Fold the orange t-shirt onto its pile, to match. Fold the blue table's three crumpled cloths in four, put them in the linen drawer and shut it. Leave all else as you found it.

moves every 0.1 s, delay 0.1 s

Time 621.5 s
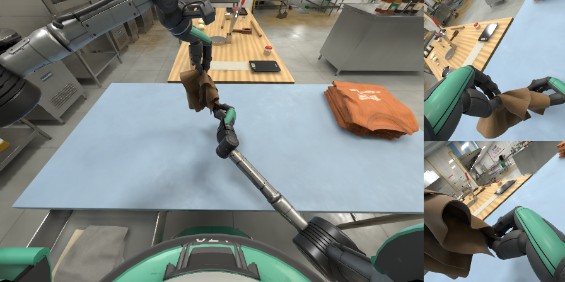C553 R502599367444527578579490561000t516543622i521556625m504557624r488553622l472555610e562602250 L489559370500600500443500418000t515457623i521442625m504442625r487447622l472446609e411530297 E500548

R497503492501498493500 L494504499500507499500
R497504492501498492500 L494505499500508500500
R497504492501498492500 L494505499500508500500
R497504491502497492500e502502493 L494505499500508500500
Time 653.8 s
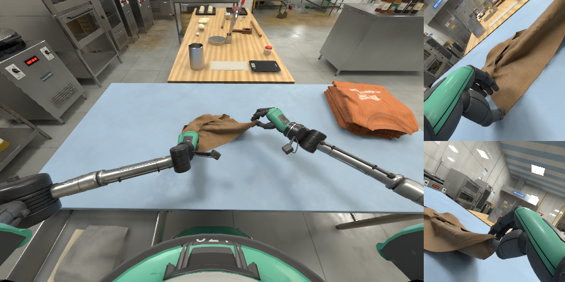C553 R546609358449569552465428560000t516544622i521556625m504555624r488552622l472554610e614567249 L479628340501596527499527404035t515478624i521429625m504429626r488428622l472426610e400577270 E500548

R504504497500502500500
R502502498 Lt500503501
hold
hold
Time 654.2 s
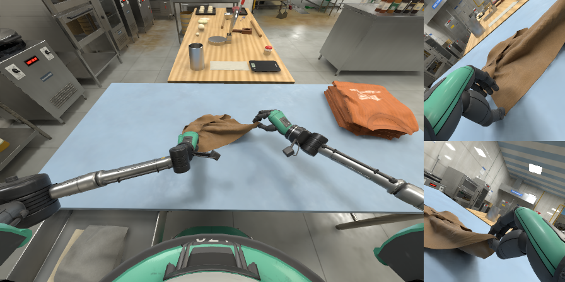C553 R547610357450569553466428561000t516544622i521556625m504555624r488552622l472554610e614568247 L479628340501596527499527404035t515478624i521429625m504429626r488428622l472426610e400577270 E500548

hold
L500502499498502501500
L500502500497505501500
L500503501495506501500
L501503501494507501500e497491506
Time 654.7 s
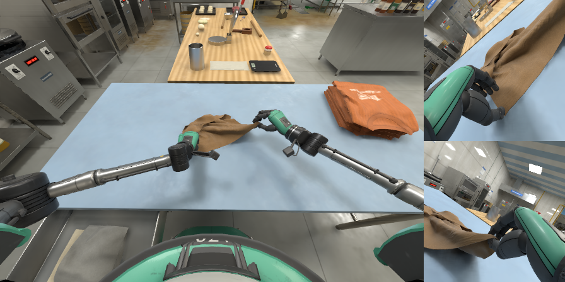C553 R547610357450569553466428561000t516544622i521556625m504555624r488552622l472554610e614568247 L480628340501597523494523403034t515478624i521429625m504429626r488428622l472426610e399576271 E500548

L501503501493508501500t500504501
L501503501492509501500
L501504501492509502500
L501504501492509502500i500499500r500499500
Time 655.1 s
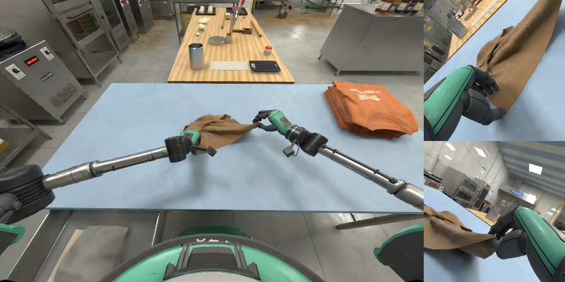C553 R547610357450569553466428561000t516544622i521556625m504555624r488552622l472554610e614568247 L480629341502599512482512402034t515478625i521429625m504429626r488428622l472426610e398572274 E500548

L501504500492509501500t500504500
L501504500493508501500
L500503500495507501500
L500503500496505501500
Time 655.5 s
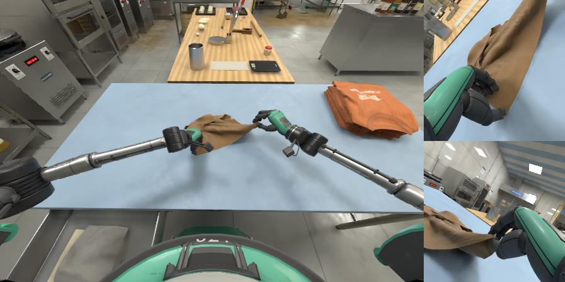C553 R547610357450569553466428561000t516544622i521556625m504555624r488552622l472554610e614568247 L481630340501600502470502405036t515479625i521428625m504429626r488427622l472426610e398569276 E500548

hold
L500502500499501500500
Lt500501500m500499500
Lt500497500i500502500m500501500r500505500l500504500
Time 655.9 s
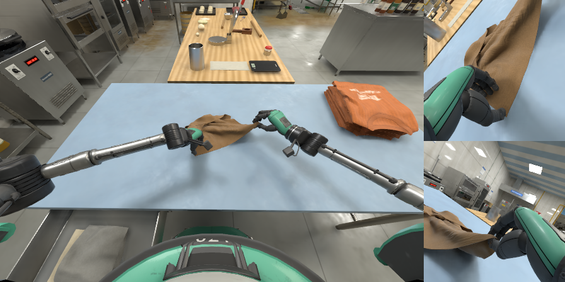C553 R547610357450569553466428561000t516544622i521556625m504555624r488552622l472554610e614568247 L481630341500600500468500405037t515480625i521428625m504429625r488427622l472426610e398569277 E500548

Lt500491498i500504499m500502499r500507500l500506500
Lt501486497i500507499m500503499
Lt501487497i500506499m500504499l500503500
Lt501488498i500506499m500504500r500502500l500502500
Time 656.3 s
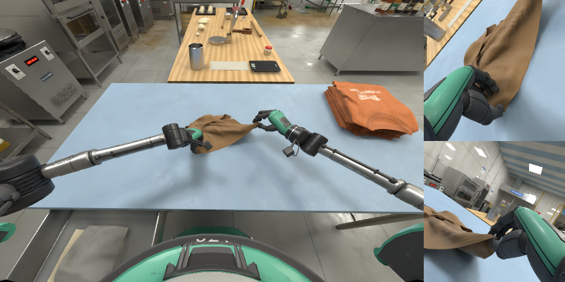C553 R547610357450569553466428561000t516544622i521556625m504555624r488552622l472554610e614568247 L481630341500600500468500405020t516468622i521434624m504432624r488434622l472432610e398569277 E500548

Li500505499m500503500r500502500l500503500
Lt500494499i500505499m500503500r500503500l500503500
Lt500498500m500503500r500504500l500504500
Lm500503500r500504500l500504500
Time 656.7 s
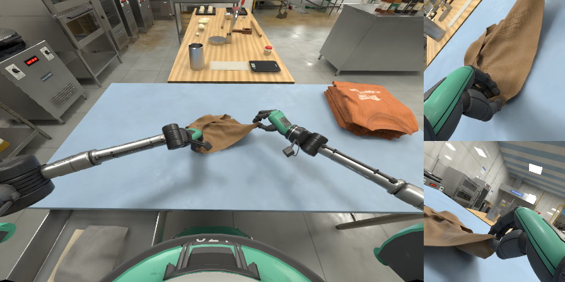C553 R547610357450569553466428561000t516544622i521556625m504555624r488552622l472554610e614568247 L481630340500600500468500405008t516460621i521439623m504436624r488437622l472435610e398569277 E500548

Lt499501501i500501501
Lt500498499i500502500m500502500r500502500l500502500
Lt500497499i500503500m500502500r500502500l500502500
Lt500495498i500504499m500503500r500502500l500502500
Lt500496499
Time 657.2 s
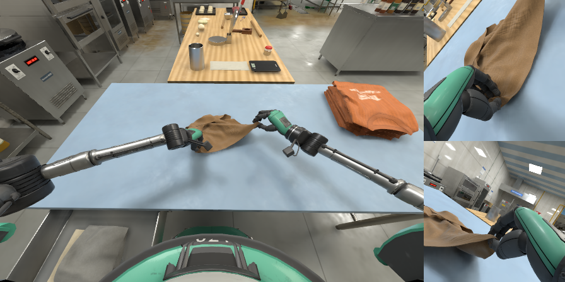C553 R547610357450569553466428561000t516544622i521556625m504555624r488552622l472554610e614568247 L481630340500600500468500405003t516458621i521442624m504440624r488441622l472439610e398569276 E500548

Lt500495499i500503499m500503500r500502500l500502500
Li499503499
Lt500495499i499504499m500503500r500502500l500502500
Lt500494498i500505499r500502500
Li500505499
Li500506498m500503499r500502500l500502500
Lt500493497
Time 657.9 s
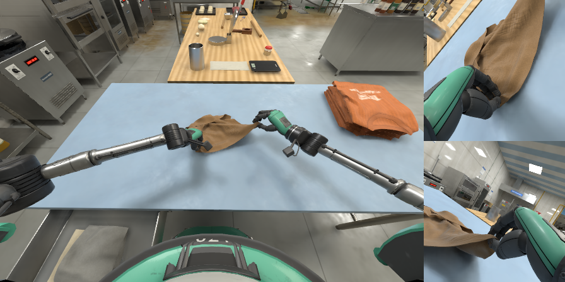C553 R547610357450569553466428561000t516544622i521556625m504555624r488552622l472554610e614568247 L481630340500600500468500405000t516457621i521444624m504443624r488446622l472444610e398569277 E500548

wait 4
Lm501503499
hold
hold
R500498500 L499497500501500499500
R500497499500501500500 L498494500502501499500
R499495499 L498491501503501498500
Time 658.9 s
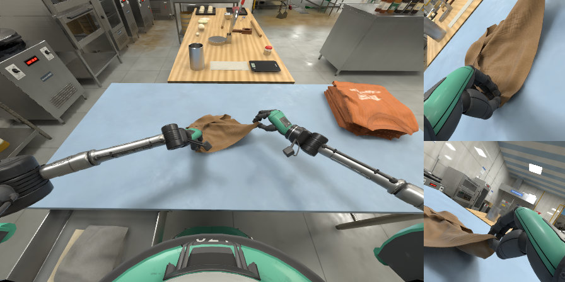C553 R547610357450569553466428561000t516544622i521556625m504555624r488552622l472554610e614568247 L481629340501600501468501405000t516457621i521444624m504444624r488446622l472444610e398569276 E500548

R499495498500501500500 L498488501504501498500
R500494499500501500500 L497486501505501497500
R500494498500502500500 L497486502505501497500
R499493498 L498485502505501497500
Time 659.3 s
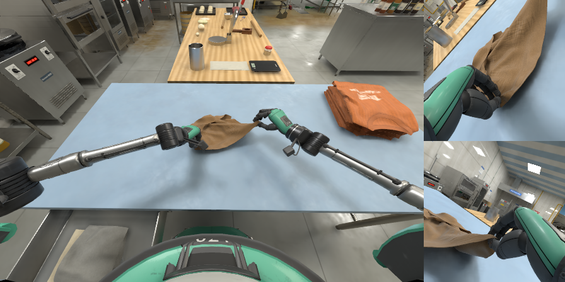C553 R547607357452569554467428562000t516544622i521556625m504555624r488552622l472554610e614568245 L480624341505600508466509406000t516457621i521444624m504444624r488446622l472444610e394567274 E500548

R499494498500502500500 L497485502505502497500
R500493499500502500500 L497485501505502496500
R500494498 L497486501505501496500
R499494498500501500500 L497486501504501497500
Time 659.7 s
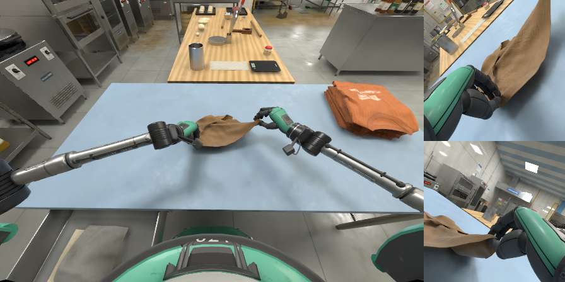C553 R546605356453569555469428562000t516544622i521556625m504555624r488552622l472554610e615568243 L479617342511598515465518408000t516457621i521444624m504444624r488446622l472444610e390565271 E500548

R499495499500502500500 L498488501504501498500e493493497
R500495499 L498490501504501498500
R500497499 L498492501503501498500
R500498500
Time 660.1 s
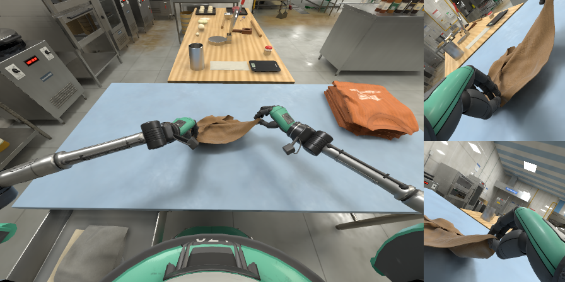C553 R546603356454569556470428563000t516544622i521556625m504555624r488552622l472554610e615569242 L478613343514597520464524410000t516457621i521444624m504444624r488446622l472444610e388563269 E500548

hold
L500500500
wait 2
R500497499500501500500 L499497500
R499495499 L499494501501500499500
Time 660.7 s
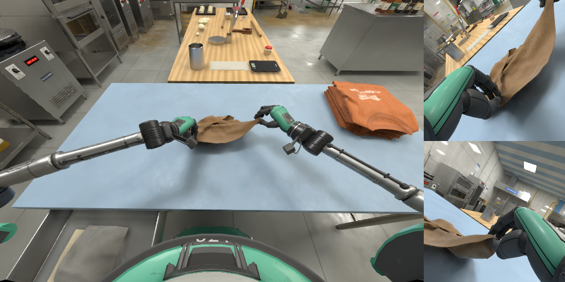C553 R546602356454569556470428563000t516544622i521556625m504555624r488552622l472554610e615569242 L478612343514597520464524410000t516457621i521444624m504444624r488446622l472444610e388563269 E500548

R498494498 L498492502502500499500
R499493498500501500500 L497491501502501499500
R499492498 L497489502502501498500
R498490498500501500500 L497488502502501498500
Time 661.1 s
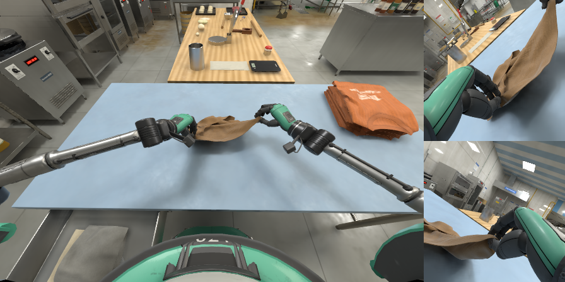C553 R546600355455569557471428564000t516544622i521556625m504555624r488552622l472554610e615569241 L477609344516596523464527411000t516457621i521444624m504444624r488446622l472444610e387562269 E500548

R498489498500502500500 L497487502503501498500
R499488498 L497486502503501498500
R498487497500501500500 L496485502503501498500
R498486497500502500500 L496483502503501498500
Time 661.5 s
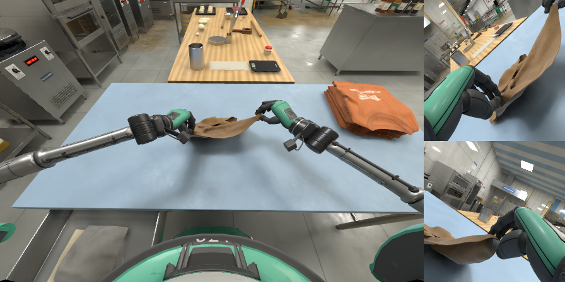C553 R545594354456569558472428564000t516544622i521556625m504555624r488552622l472554610e615568240 L476602345519594527463532413000t516457621i521444624m504444624r488446622l472444610e384559267 E500548

R498486497500502500500 L496482502503501497500
R498485497500502500500 L496482502503501497500
R498484497500502500500 L496482501504501497500
R497483497 L495480501504501497500
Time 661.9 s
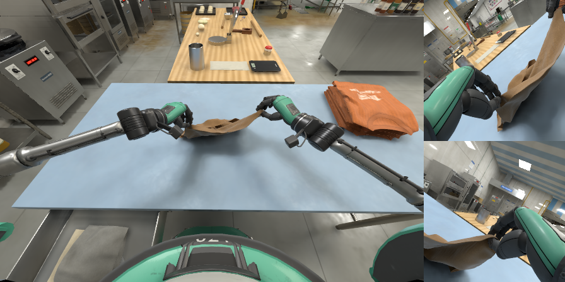C553 R544588353458569559474429565000t516544622i521556625m504555624r488552622l472554610e615569238 L474595346524592531463538415000t516457621i521444624m504444624r488446622l472444610e381556264 E500548

R497482496500502500500 L495480501504501497500
R498482496 L495479502504502497500
R497482496500502500500 L495478501504502497500
R497481497501502500500 L495478501504501497500
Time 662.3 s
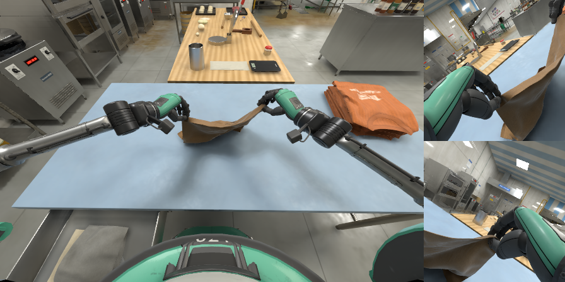C553 R543581352459569560476429566000t516544622i521556625m504555624r488552622l472554610e616568237 L472586347528589536463545418000t516457621i521444624m504444624r488446622l472444610e379552262 E500548

R497481496500502500500 L495478500504501497500
R497481496500502500500 L495478500504501497500
R497480496500502500500 L495478500504501498500
R497479495500502500500 L495477500503502498500e494487494
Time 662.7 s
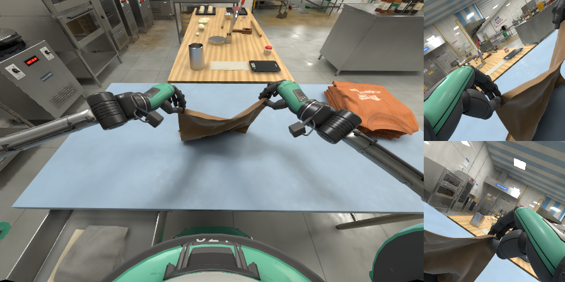C553 R542574350461569561478428566000t516544622i521556625m504555624r488552622l472554610e616567237 L470577347532586540464550421000t516457621i521444624m504444624r488446622l472444610e377550259 E500548

R498479495500502500500 L495477499503502497500e494486493
R498480496500502500500 L495478499503502497500
R497480496500502500500 L495478498503501498500
R497480496500502500500 L495478498503501498500
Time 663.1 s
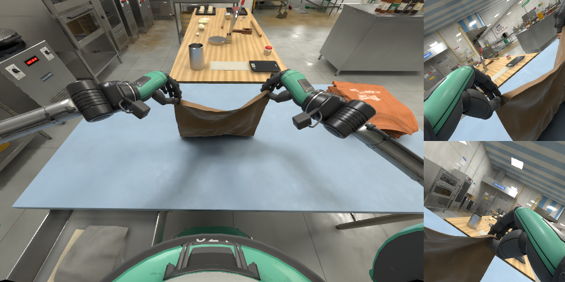C553 R541564348463569562480429567000t516544622i521556625m504555624r488552622l472554610e617565238 L468566347536582543464555425000t516457621i521444624m504444624r488446622l472444610e374544256 E500548

R497480496500502500500 L495478498503501498500
R497480495 L496478498503502498500
R498481495500502500500 L496479498503502498500
R498481496 L496481498502501498500
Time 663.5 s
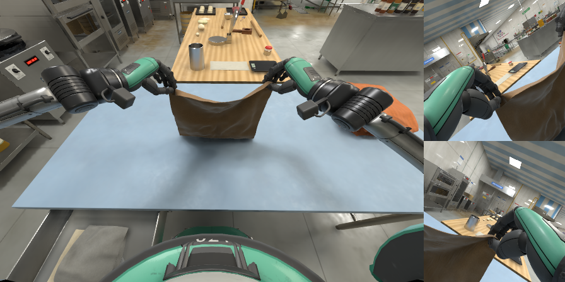C553 R540556346465569563482429568000t516544622i521556625m504555624r488552622l472554610e618564240 L467557346540579546464560428000t516457621i521444624m504444624r488446622l472444610e372540253 E500548

R497482496500501500500 L496481498502501498500
R497482496500501500500 L496482498502501498500
R498483496500502501500 L497482498503501498500
R498485497 L497483497502501498500
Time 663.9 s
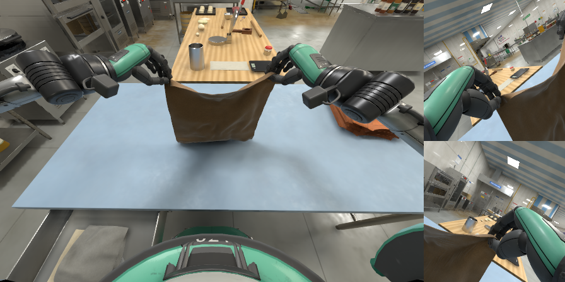C553 R539550345466569564483429568000t516544622i521556625m504555624r488552622l472554610e618562242 L465550345542577548465563430000t516457621i521444624m504444624r488446622l472444610e372538251 E500548

R498486497500501500500 L497485497502501498500
R498487497 L497487498502501499500
R498488497500501500500 L498488498502501499500
R499489498 L498489498
